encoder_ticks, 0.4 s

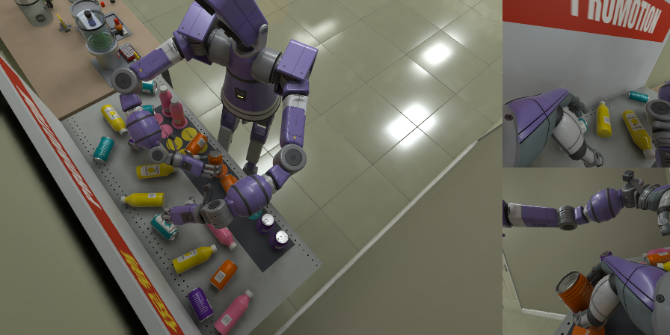R joints 83 39 -110 90 -6 46 114, 324 21 87, -64 53 -56, 41 85 34, 51, tips 14 11 124, 21 78 125, 4 78 126, -13 75 121. L joints 87 25 -77 58 119 -59 -8, 557 7 174, -40 -46 -79, -76 65 1, 77, tips 15 0 125, 21 -93 126, 4 -93 125, -12 -93 122. Torso joints 530. Base. Camera 785 315 1214, -41 -12 -90, -42 91 7
2991,2487,797,3076,1976,2574,3343,51,14,11,124,21,78,125,4,78,126,-13,75,121,3039,2333,1171,2703,3399,1373,1956,77,15,0,125,21,-93,126,4,-93,125,-12,-93,122,530,0,0,2048

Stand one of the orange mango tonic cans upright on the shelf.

2970,2517,793,3123,2025,2495,3397,36,16,43,119,20,63,123,5,65,122,-12,72,121,3039,2333,1171,2703,3399,1373,1956,78,15,-1,124,21,-92,125,4,-93,125,-12,-94,122,530,0,0,2048
